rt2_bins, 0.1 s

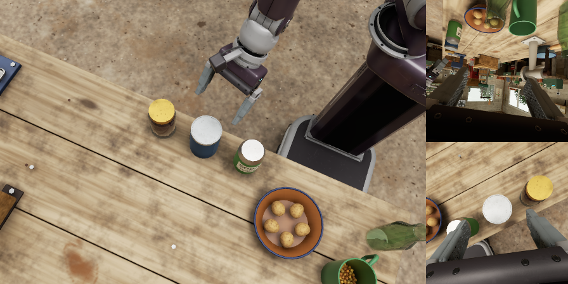R 279 -460 201, 46 -14 -88, -30 -95 0, 94. L 364 47 285, 39 -77 -51, 90 43 5, 94. Camera 623 -392 901, -34 -6 -94, -40 91 8

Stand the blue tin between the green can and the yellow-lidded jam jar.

1 128 128 128 128 128 128 0 128 128 128 128 128 128 0
